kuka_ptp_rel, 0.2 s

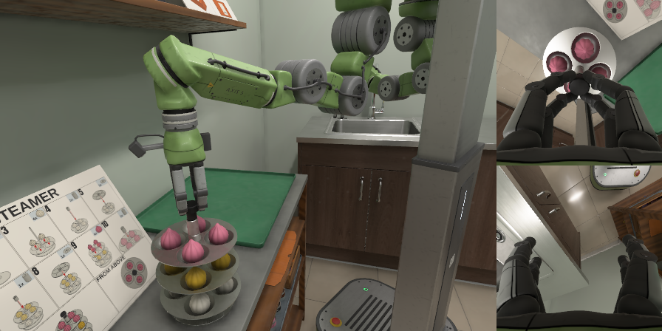R joints 24 -33 96 55 106 163 -8, 410 -341 212, 0 0 -100, 0 100 0, 126, tips 18 -74 147, 18 74 147, -18 74 147, -18 -74 147. L joints 86 25 70 12 130 134 -160, 122 736 232, 0 0 -100, 91 -42 0, 8, tips 19 12 145, 18 -12 145, -18 -9 145, -18 9 145. Torso joints 751. Base. Camera -342 1002 490, 70 -63 -33, -68 -73 -5

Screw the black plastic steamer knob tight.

L: GRIP(0.0)
L: SET_thumb({thumb_x 1.4, thumb_y 7.6, thumb_z 4.0})
L: SET_index({index_x -1.0, index_y -12.5, index_z 6.1})
L: SET_middle({middle_x -1.0, middle_y -10.8, middle_z 5.4})
L: SET_ring({ring_x -1.0, ring_y 10.2, ring_z 5.1})
